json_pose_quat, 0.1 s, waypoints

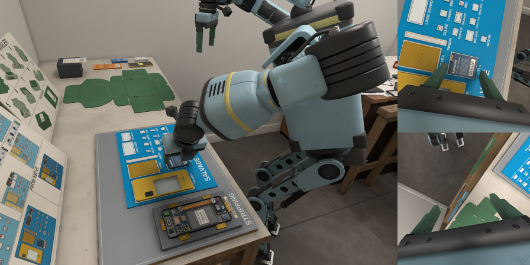R 425 77 271, 0 0 -100, 0 100 0, 110. L 314 496 50, 33 -33 -88, -71 -71 0, 71. Base. Camera 50 990 518, 32 -77 -56, -91 -42 5
{"right": {"position": [0.425, 0.077, 0.271], "rotation": [0.000, 0.000, 1.000, 0.000], "gripper": 0.110}, "left": {"position": [0.314, 0.496, 0.050], "rotation": [0.093, 0.896, -0.372, 0.222], "gripper": 0.071}, "base": [0.000, 0.000, 0.000]}

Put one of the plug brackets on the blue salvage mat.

{"left": {"position": [0.256, 0.527, 0.065], "rotation": [0.055, 0.915, -0.379, 0.127], "gripper": 0.026}, "base": [0.000, 0.001, 0.000]}
